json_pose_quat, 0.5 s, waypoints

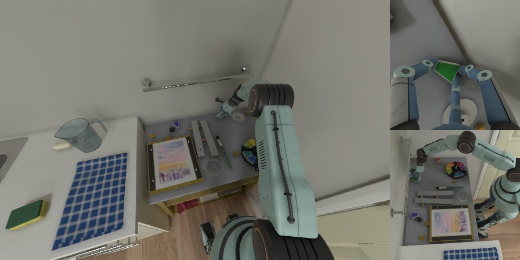R 680 -169 25, 38 16 -91, 50 -87 5, 35, tips 0 -47 148, 11 9 147, -12 9 147. Base. Camera 47 191 700, 61 -16 -78, -25 -97 0
{"arm": {"position": [0.680, -0.169, 0.025], "rotation": [0.030, -0.944, -0.256, -0.207], "gripper": 0.035, "thumb": [0.000, -0.047, 0.148], "index": [0.011, 0.009, 0.147], "middle": [-0.012, 0.009, 0.147]}, "base": [0.000, 0.000, 0.000]}

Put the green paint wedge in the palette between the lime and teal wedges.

{"arm": {"position": [0.648, -0.171, 0.053], "rotation": [0.021, -0.864, -0.483, -0.142], "gripper": 0.021, "thumb": [0.000, -0.038, 0.147], "index": [0.010, 0.003, 0.145], "middle": [-0.010, 0.003, 0.145]}}
